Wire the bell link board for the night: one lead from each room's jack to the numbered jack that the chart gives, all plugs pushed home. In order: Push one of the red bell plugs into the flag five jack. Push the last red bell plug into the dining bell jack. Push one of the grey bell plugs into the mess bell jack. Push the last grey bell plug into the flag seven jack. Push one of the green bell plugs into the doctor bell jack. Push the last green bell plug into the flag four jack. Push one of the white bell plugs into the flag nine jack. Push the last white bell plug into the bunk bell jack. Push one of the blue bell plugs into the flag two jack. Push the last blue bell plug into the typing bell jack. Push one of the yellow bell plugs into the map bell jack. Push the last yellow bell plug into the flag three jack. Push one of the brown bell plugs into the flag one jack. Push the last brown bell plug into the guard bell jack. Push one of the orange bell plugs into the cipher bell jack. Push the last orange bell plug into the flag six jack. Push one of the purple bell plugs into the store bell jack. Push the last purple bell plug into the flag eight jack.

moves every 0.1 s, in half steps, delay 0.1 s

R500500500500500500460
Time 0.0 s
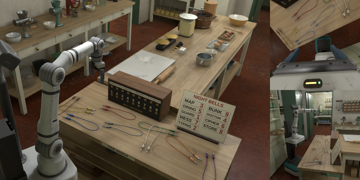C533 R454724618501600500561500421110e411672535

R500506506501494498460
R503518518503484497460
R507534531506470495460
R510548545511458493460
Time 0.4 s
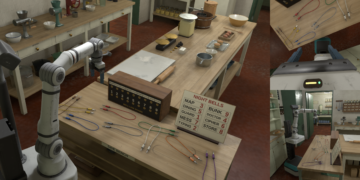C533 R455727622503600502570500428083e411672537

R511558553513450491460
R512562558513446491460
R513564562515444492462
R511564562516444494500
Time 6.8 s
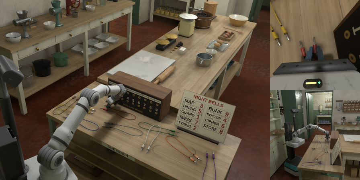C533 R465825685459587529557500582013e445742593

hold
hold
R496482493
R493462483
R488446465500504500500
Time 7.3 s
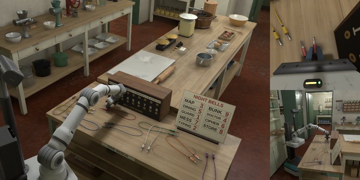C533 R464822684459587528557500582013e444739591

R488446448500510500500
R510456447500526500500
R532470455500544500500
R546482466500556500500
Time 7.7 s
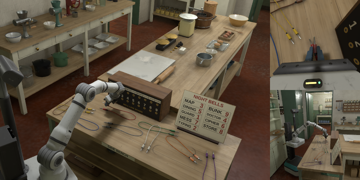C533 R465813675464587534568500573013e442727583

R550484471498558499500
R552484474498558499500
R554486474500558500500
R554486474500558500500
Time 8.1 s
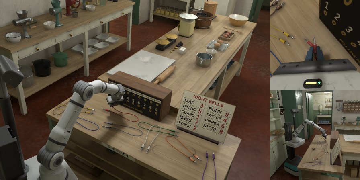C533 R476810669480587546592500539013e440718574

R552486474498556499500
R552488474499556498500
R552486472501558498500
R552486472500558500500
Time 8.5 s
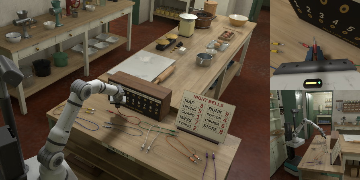C533 R488807662504587550600500493013e438712567

R552486472498556499500
R551490478498554499500
R547494483500548500500
R539506497500534500500
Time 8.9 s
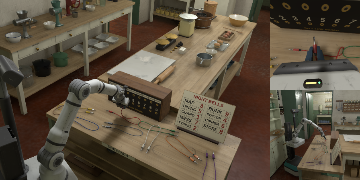C533 R499805658522587545590500456013e437710565

R532518512500522500500
R524526524
R520524525
R510516516
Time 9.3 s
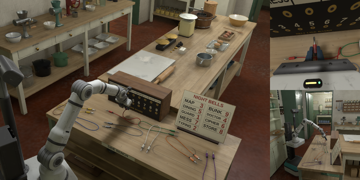C533 R504809661526587542585500447013e440715570

hold
hold
hold
hold
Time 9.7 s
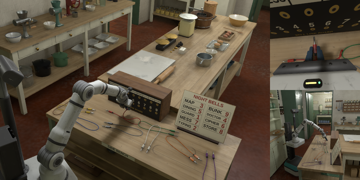C533 R505810662526587542585500447013e441716570

R504498507
R507498512
R507498517
R507498517
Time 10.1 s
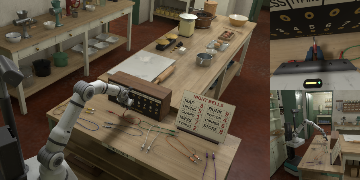C533 R506810664526587542585500447013e441717572

R507498517
R508500515
R510498516
R510498516
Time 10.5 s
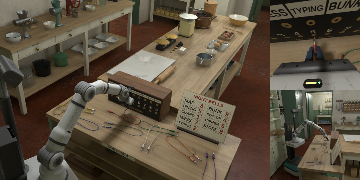C533 R508809668526587542585500447013e443720574

R511500520
R514500523
R515502525
R517500528
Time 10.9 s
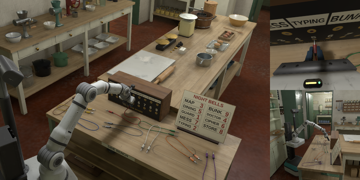C533 R510809671525587542585500447013e444723577

R521500534
R523500536
R518500530
hold
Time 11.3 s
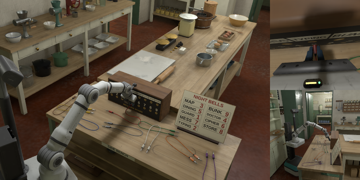C533 R512809675525588540585500447013e446727580

hold
R505500510506500495514
R501500502
R501500502505500497500
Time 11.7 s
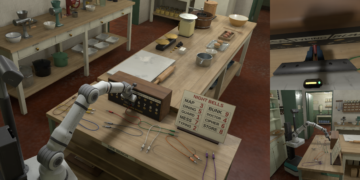C533 R512809675526587541585500447016e446726579

R500498500
R496480493
R490460484
R479448466
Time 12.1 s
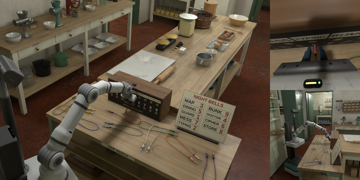C533 R511805674526587542585500447027e445723577

R468448453500496500500
R456460451500480500500
R449478460500462500500
R452496479500450500500
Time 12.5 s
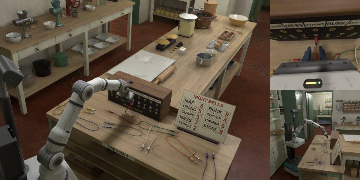C533 R503797664520587546591500460027e439713568

R457506496500446500500
R461512505499444502500
R463512506499444502500
R465512504500444500500
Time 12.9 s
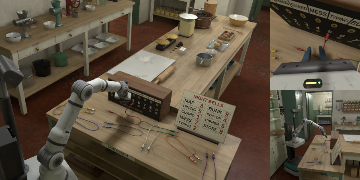C533 R494799664501587550600500498027e440713567

R465512504502444501500
R465512506502444501500
R465514506500446500500
R465512504500446500500
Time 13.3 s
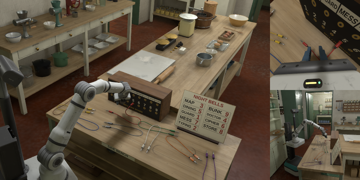C533 R487802665481587546593500538027e444717570

R463512504500444500500
R463512504502444501500
R463516504500446500500
R468520501499448502500
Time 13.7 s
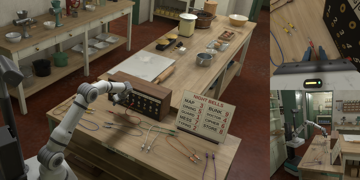C533 R479805666465587535570500571027e446723576

R472528502499454502500
R481540501500470500500
R490544499500486500500
R498528499
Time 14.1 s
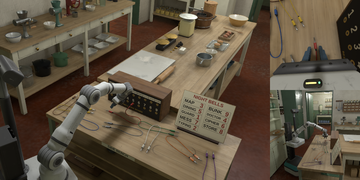C533 R475812666457587525552500586027e448729581

hold
R500500500
hold
R498502499
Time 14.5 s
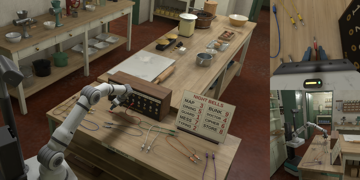C533 R475814666457587525552500586027e449730581

R495512503500498500500
R491526508
R491536510500498500500
R492538506500498500500
